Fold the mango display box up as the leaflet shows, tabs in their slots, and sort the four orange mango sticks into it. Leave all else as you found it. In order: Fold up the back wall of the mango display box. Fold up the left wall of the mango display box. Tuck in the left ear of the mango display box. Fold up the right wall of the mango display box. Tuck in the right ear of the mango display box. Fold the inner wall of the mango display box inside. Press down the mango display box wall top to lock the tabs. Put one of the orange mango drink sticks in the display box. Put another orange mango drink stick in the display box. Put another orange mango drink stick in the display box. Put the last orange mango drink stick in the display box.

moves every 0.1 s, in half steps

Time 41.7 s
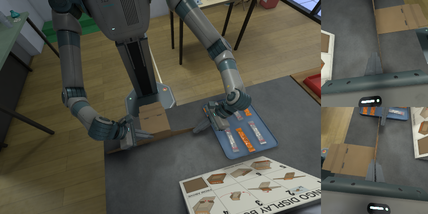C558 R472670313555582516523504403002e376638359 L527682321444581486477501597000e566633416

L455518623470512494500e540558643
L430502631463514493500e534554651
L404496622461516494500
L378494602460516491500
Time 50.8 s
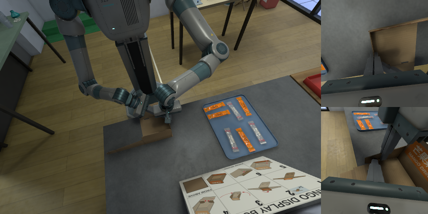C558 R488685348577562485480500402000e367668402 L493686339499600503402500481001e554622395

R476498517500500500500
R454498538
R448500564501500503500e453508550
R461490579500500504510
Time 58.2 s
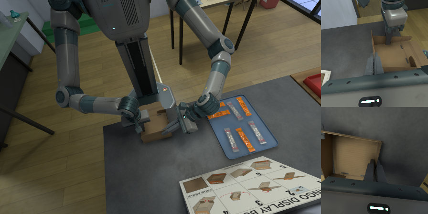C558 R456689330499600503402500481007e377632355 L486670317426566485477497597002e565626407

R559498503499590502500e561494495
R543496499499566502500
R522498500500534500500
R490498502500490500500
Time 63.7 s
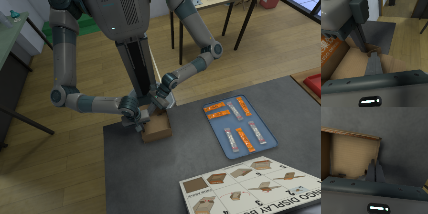C558 R455691329500600500403500475002e373628353 L457686343439562451438500578000e562647433

L483498467
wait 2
L497498496
hold
L500498500
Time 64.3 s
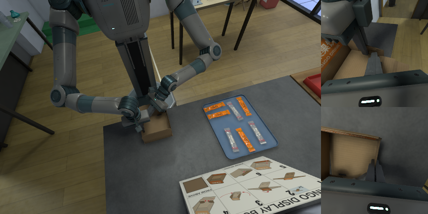C558 R455691329500600500403500474002e373628353 L455686341438562452438500579000e560648430

R500508504 L513498524e516494517
L523498552501498498500
L514500579
L498498589499502497500
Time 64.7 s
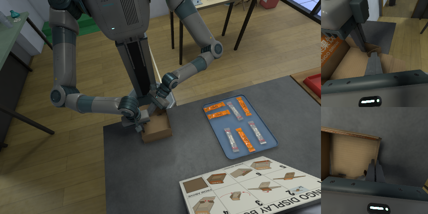C558 R455691329500600499403500474002e373628353 L458686346439562451438500578000e563647435

L493494581487514494500
L494488571474528489500
L503484562462538486500
L505482558456544485500
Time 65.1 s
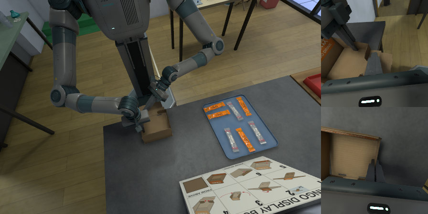C558 R455691329500600499403500474002e373628353 L457685358437560452447511584000e567647442

L506480559454546484500e561448512
L505484565453546483500e557448515
L506490583450540484500e546472552
L505502598449534486500e524504599
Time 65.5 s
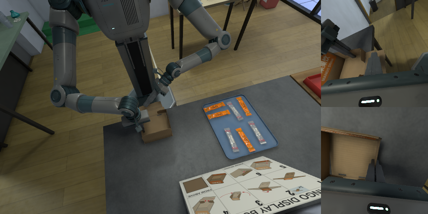C558 R455691329500600499403500474002e373628353 L458682367430554453470538588000e576640446

L502528599453522488500e499534636
L502554586458512490500e476550647
L503582557466506492500e462552626
L505596530476502495500e456548592
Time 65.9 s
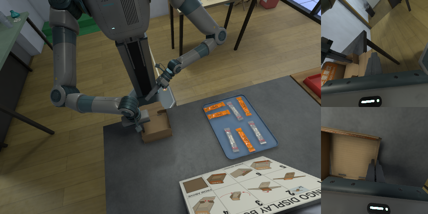C558 R455691329500600499403500474002e373628353 L459689381429547448481559579000e574646466

L504574511484500496500
L503544504
L500518500
hold
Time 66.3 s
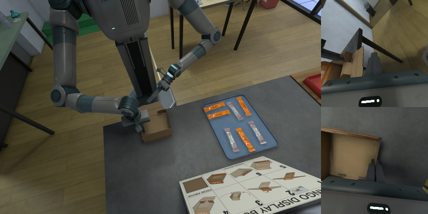C558 R455691329500600499403500474002e373628353 L459698383429544445482565574000e570650474

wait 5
L498498499
hold
hold
L505498471e497502479
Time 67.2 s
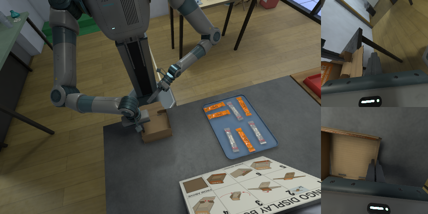C558 R455691329500600499403500474002e373628353 L459698382429544445482565574000e570651473

L511494447496500498500e494504468
L513470437493498496500e487510478
L511444447491498496500e480516499
L509422460489496495500
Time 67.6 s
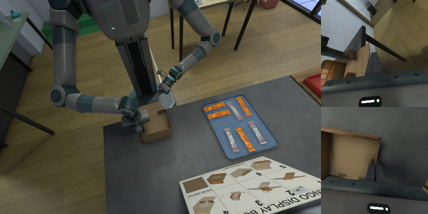C558 R455691329500600499403500474002e373628353 L461695374430543443483567572000e568652471

L510414462488496492510
L511418452487494491509
L512432444489492490512
L511448438492490489500
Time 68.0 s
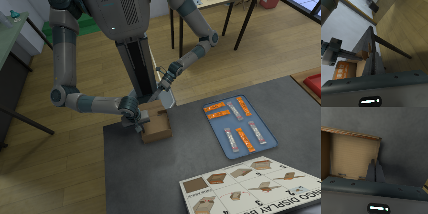C558 R455691329500600499403500475002e373628353 L462683369433543439484571568016e566654471

L515464429492490489519
L514478431496490491500
L514488436502490492507
L513494442518490495500
